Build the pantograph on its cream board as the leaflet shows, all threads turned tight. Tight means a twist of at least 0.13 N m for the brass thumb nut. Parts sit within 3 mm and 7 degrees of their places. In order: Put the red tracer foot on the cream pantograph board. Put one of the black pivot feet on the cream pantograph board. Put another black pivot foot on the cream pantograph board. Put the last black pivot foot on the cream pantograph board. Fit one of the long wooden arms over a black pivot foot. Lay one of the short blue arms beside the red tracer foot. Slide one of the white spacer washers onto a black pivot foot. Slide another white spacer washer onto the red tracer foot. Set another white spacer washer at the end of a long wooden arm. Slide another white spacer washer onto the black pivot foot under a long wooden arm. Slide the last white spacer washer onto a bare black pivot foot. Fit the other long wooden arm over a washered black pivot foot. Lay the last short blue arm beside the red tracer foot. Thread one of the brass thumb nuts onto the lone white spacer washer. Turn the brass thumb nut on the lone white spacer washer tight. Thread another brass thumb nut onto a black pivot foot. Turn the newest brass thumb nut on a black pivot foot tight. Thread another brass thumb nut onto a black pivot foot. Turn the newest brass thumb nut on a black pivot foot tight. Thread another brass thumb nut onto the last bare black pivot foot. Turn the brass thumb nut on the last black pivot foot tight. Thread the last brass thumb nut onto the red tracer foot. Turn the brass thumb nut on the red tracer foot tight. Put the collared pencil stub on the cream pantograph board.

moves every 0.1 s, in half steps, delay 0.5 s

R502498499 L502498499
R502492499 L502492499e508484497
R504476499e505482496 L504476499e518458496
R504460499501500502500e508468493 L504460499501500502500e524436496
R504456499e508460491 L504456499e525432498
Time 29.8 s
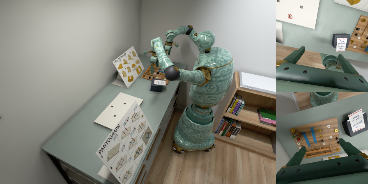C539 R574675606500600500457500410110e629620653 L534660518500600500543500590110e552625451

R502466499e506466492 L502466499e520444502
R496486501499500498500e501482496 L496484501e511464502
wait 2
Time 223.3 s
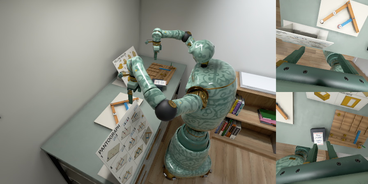C539 R539659567500600501502499600030e608616589 L496651424500600500543500590110e528615363

R548580587500510500500
R548580587502512499500
R546580588502512499500
R546580586502512499500
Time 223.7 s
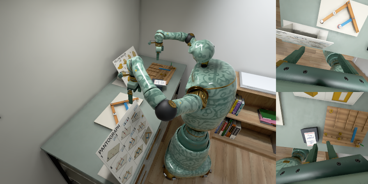C539 R548670585500600500510500600030e619624595 L496651424500600500543500590110e528615363

R546580586501512502500
R546580586501510502500
R546580586500510500500
R546580586502512499500
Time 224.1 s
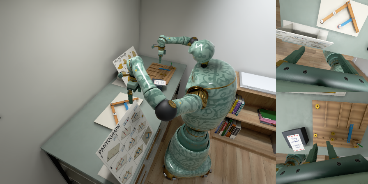C539 R558687603501600500518500598030e630633598 L496651424500600500543500590110e528615363

R546578588503512501500
R546574586503510501500
R542570581501510502500
R529552560500508500500
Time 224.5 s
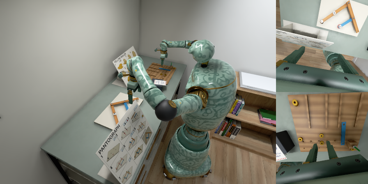C539 R568705621501600500525500597030e636640599 L496651424500600500543500590110e528615363

R518532540502506499500
R506512517
hold
R500498500501500502500
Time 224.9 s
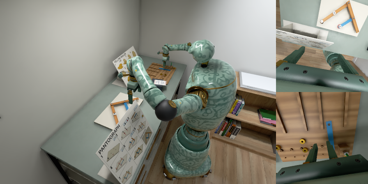C539 R578721639501600500533500594030e635646599 L496651424500600500543500590110e528615363

hold
R500500500
hold
hold
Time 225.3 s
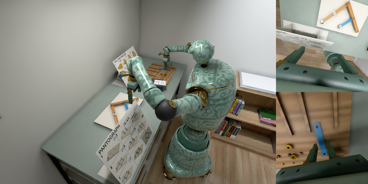C539 R580725645501600501535499594030e632648599 L496651424500600500543500590110e528615363

hold
R499498498
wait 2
R500500500
hold
R500502500
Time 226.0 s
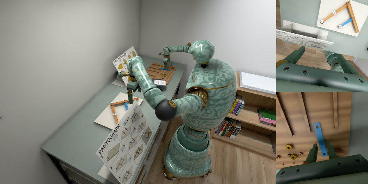C539 R580725645500600501535499593030e632648599 L496651424500600500543500590110e528615363

R499508498
R499518498
R499528498
R501530497
R499522498
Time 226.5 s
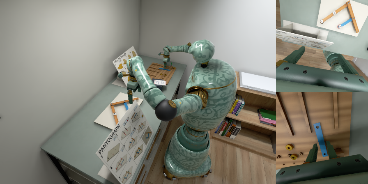C539 R580725645500600501535499593030e632648599 L496651424500600500543500590110e528615363

R502512499
hold
R502500499
R502500499499500498470
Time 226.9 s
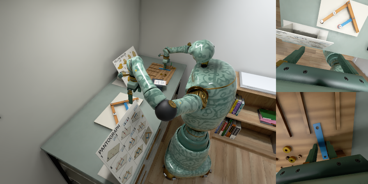C539 R580731644500600501535499593030e631651599 L496651424500600500543500590110e528615363

hold
hold
hold
hold
hold
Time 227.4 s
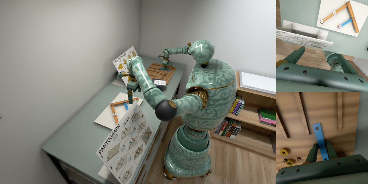C539 R580732644500600501535499594030e630651599 L496651424500600500543500590110e528615363

R500486500
R499468498e506478500
R497436492500498500500
R492412484500496500500
R481398462500494500500
R470396441500492500500
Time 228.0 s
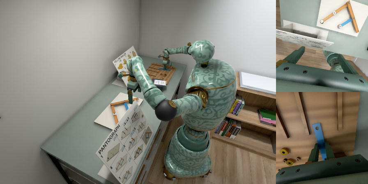C539 R580731644501600501535499594021e630651599 L496651424500600500543500590110e528615363

R463402426499488498500
R457406417497486499500
R456408413497486499500
R456408413498486501500
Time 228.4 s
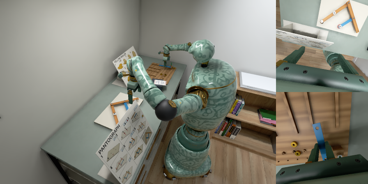C539 R577715640500600501533499594021e635643599 L496651424500600500543500590110e528615363

R456408412500486500500
R456410412499486498500
R454408412497486499500
R454410414498486501500e456448487
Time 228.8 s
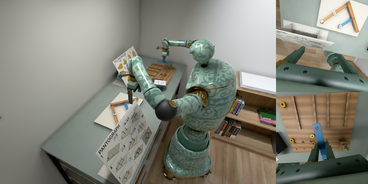C539 R569695624501600501525499597021e637637599 L496651424500600500543500590110e528615363

R456414412500486500500
R454420408500484500500
R449440399498484501500
R447464398498484501500
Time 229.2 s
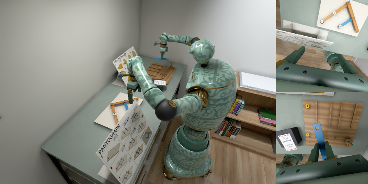C539 R559676606501600501515499599021e631630598 L496651424500600500543500590110e528615363

R450484401498484501500
R453494410500484500500
R466500431500488500500
R479500456498492501500
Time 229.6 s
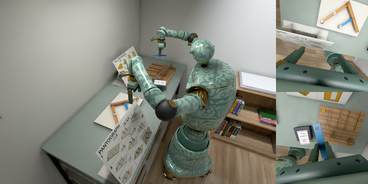C539 R549660587500600501504499600021e620619594 L496651424500600500543500590110e528615363

R491500480
hold
R500500500
hold
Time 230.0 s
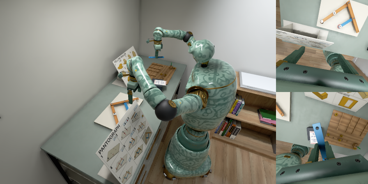C539 R540658569501600501493499600021e608616589 L496651424500600500543500590110e528615363

B500501500
B502508500
B505520500
B509535499
B512547499
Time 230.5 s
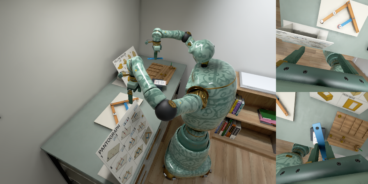C539 R538658566500600500492500600021e606616588 L496651424500600500543500590110e528615363

B515555499
B516559500
B515557499
B513552499
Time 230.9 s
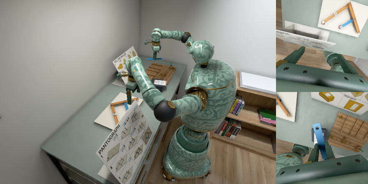C539 R534658561500600500492500600021e601616582 L492650419500600500543501590110e523615357

B511543499
B508532500
B504517500
hold
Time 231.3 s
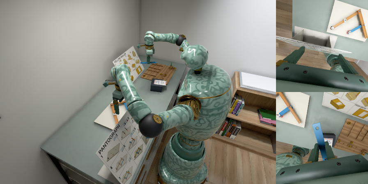C539 R517658541500600500492500600021e586616563 L475651400500600500543500590110e507615338

hold
hold
hold
hold
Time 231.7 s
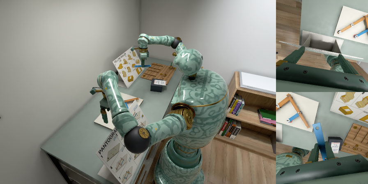C539 R508658530501600501492499600021e577616552 L465651388500600500543500590110e498615327

hold
hold
R494502487500498500500
R484508472
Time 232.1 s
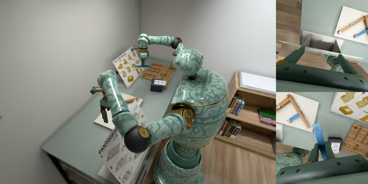C539 R509658531500600500492500600021e577616553 L466651389500600500543500590110e498615327

R469524447503494501500
R456542426505492502500
R448562416504490501500
R448574414503490501500
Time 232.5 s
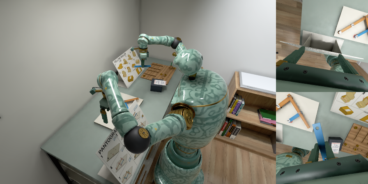C539 R509659530500600500492500600021e576616552 L466651389500600500543500590110e498615327

R448582414503492503500
R450582414503492503500
R448582414503490503500
R448582414503490503500
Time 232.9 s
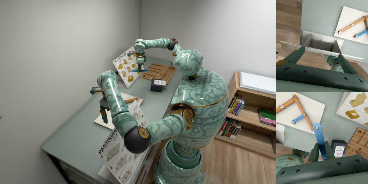C539 R500667516500600503486497599021e565619547 L466651389500600500543500590110e498615327

R448584414503490501500
R448584414503492501500
R448584414503492503500
R448582416503490503500
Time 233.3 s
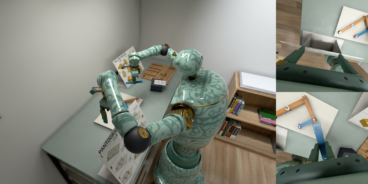C539 R489684498499600505480494598021e549627538 L466651389500600500543500590110e498615327

R449578418503490503500
R452572421503492503500
R465554440503494503500
R476534462503496503500
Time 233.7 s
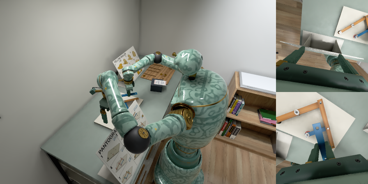C539 R478702480498600508474492596021e535638522 L466651389500600500543500590110e498615327

R488514483501498502500
hold
hold
hold
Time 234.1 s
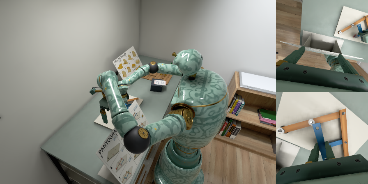C539 R469716464497599510468490594021e527647502 L466651389500600500543500590110e498615327

hold
hold
hold
R501500502
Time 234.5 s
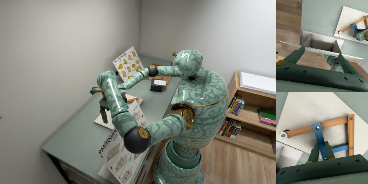C539 R468718462496599510467489594021e527649499 L466651389500600500543500590110e498615327

hold
R503498501
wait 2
R500506500
R500510500
R500512500
R500512500
R502512499
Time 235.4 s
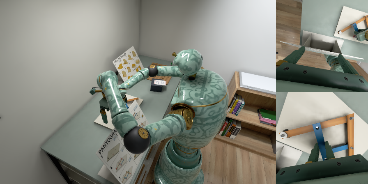C539 R468718462496599510467489594021e527649499 L466651389500600500543500590110e498615327

R501510497
R501508497
R502508499
R500506500495500498500
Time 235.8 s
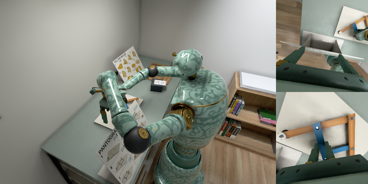C539 R467720462496599510467489594021e527650499 L466651389500600500543500590110e498615327

R500504500488500496500
R501502502485500494500
R501502502488500496500
R501500502493500498500
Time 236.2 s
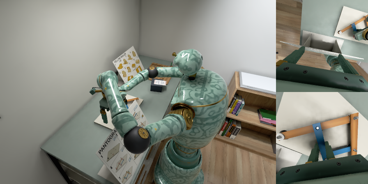C539 R468723462496599510467489594021e527652498 L466651389500600500543500590110e498615327

R502500499
hold
hold
R500500500500500500510
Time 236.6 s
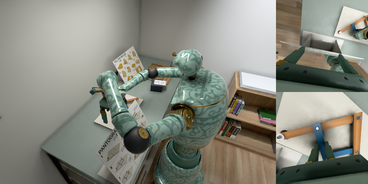C539 R467724462499600503467497594021e527654500 L466651389500600500543500590110e498615327

R500500500500500500509
hold
hold
R502498499
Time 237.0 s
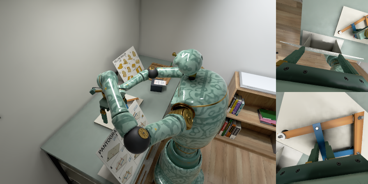C539 R468724462500600501467499594021e528654500 L466651389500600500543500590110e498615327

R502490499
R502478499500500500503
R501462502
R501452502
R502458499
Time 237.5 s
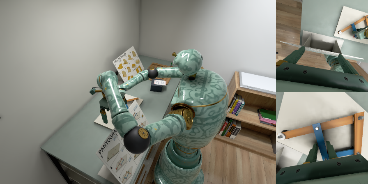C539 R467724462500600501467499594030e527654500 L466651389500600500543500590110e498615327

R502470499
hold
R500494500
hold
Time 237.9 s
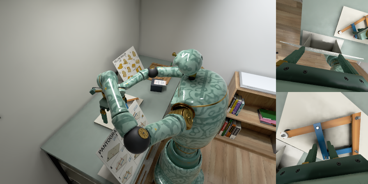C539 R467719462500600501467499594033e527650502 L466651389500600500543500590110e498615327

hold
hold
hold
Re499482496
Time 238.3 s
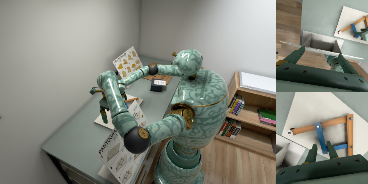C539 R467714462500600501467499594033e527647502 L466651389500600500543500590110e498615327

Re497468492
Re499468492
hold
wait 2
R511494513
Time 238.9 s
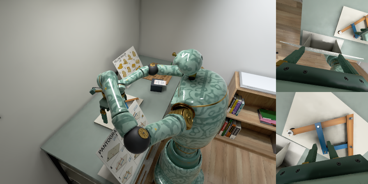C539 R467714462500600501467499594033e527644501 L466651389500600500543500590110e498615327

R520486529
R536472557
R553464581
R564466596
